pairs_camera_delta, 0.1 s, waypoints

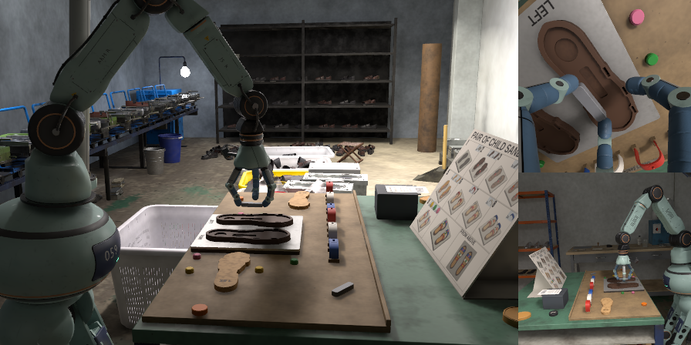R -15 71 1378, 3 97 25, 93 -12 36, 59, tips 0 -40 145, 30 17 145, -33 19 145. Base. Camera 1299, -1 -98 -21

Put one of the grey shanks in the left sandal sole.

position x=-3 y=+19 z=+9 rotation rx=+0.3 ry=-0.2 rz=+0.3 grip=-14 thumb thumb_x=+0 thumb_y=+4 thumb_z=+0 index index_x=+0 index_y=+0 index_z=+0 middle middle_x=+3 middle_y=-4 middle_z=-1 | base forward=-1 left=+0 turn_left=+0.0
